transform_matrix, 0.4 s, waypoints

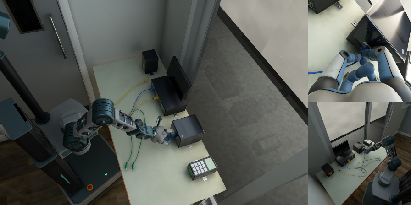R 458 -418 846, 63 -28 -73, -41 -91 0, 0, tips 0 -6 154, 23 0 157, 0 13 154, 24 0 98. Base. Camera -66 -757 2124, 41 38 -83, 74 -67 5
matrix: 0.664 -0.407 0.628 0.458 -0.297 -0.914 -0.278 -0.418 0.687 -0.002 -0.727 0.846; gripper: 0.000; thumb: 0.000 -0.006 0.154; index: 0.023 0.000 0.157; middle: 0.000 0.013 0.154; ring: 0.024 0.000 0.098
base: 0.000 0.000 0.000

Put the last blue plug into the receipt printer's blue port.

matrix: 0.665 -0.405 0.627 0.473 -0.296 -0.914 -0.276 -0.420 0.686 -0.002 -0.728 0.847; thumb: 0.000 -0.001 0.152; index: 0.029 0.000 0.157; middle: 0.000 0.005 0.150; ring: 0.023 0.000 0.098
